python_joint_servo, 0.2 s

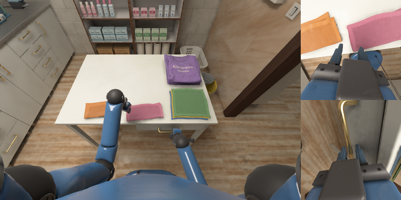R joints -12 -19 100 -9 -46 -74, 433 -170 710, 59 0 -81, 81 0 59, 30. L joints -9 7 116 -3 -107 -12, 506 159 903, 28 0 -96, -33 -94 -10, 49. Torso joints 667. Base. Head 0 55. Camera 102 0 1582, 57 0 -82, 0 -100 0
right.servo_j([-0.202, -0.329, 1.746, -0.162, -0.801, -1.297])
right.gripper.move(0.030)
left.servo_j([-0.156, 0.127, 2.020, -0.047, -1.869, -0.214])
left.gripper.move(0.049)
torso.move(0.667)
base.move(0.000, 0.000, 0.000)
head.move(-0.002, 0.960)

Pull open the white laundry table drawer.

right.gripper.move(0.015)
